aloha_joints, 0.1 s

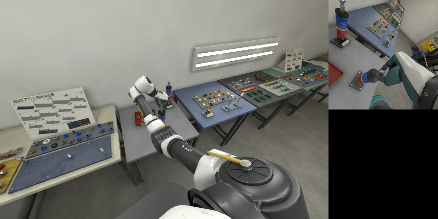R joints 48 0 62 -40 -111 84, 558 -338 309, 0 0 -100, -16 -99 0, 5, tips 17 31 125, 16 57 127, 6 45 63, -10 43 56, -22 41 51. Torso joints 437. Base. Head -32 43. Camera 64 -49 806, 62 -39 -68, -53 -85 0
[0.843, 0.000, 1.083, -0.695, -1.945, 1.474, 0.05, 0.017, 0.031, 0.125, 0.016, 0.057, 0.127, 0.006, 0.045, 0.063, -0.010, 0.043, 0.056, -0.022, 0.041, 0.051, 0.437, 0.000, 0.000, 0.000, -0.560, 0.749]

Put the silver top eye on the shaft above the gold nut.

[0.732, 0.011, 1.300, -0.645, -1.819, 1.130, 0.23, 0.015, 0.023, 0.125, 0.015, 0.076, 0.124, 0.006, 0.044, 0.068, -0.010, 0.041, 0.060, -0.022, 0.040, 0.055, 0.437, 0.000, 0.000, 0.000, -0.558, 0.749]
